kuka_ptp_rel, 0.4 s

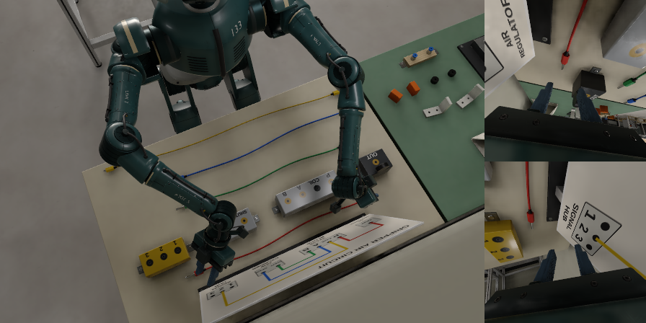R joints 104 22 -124 69 71 -72 -57, 663 -266 148, 44 -47 -76, 88 41 26, 36. L joints 94 13 -122 47 83 -91 -55, 615 287 97, -1 60 -80, -100 -3 -1, 47. Torso joints 366. Base. Camera 816 -213 1267, -35 14 -93, 40 92 -1

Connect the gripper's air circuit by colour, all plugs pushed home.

R: PTP_REL {A1 -8.73, A2 -6.74, A3 1.12, A4 -14.97, A5 6.85, A6 -9.53, A7 -0.13}
L: PTP_REL {A1 -2.66, A2 -1.00, A3 -0.03, A4 -2.89, A5 -1.03, A6 1.80, A7 -1.80}
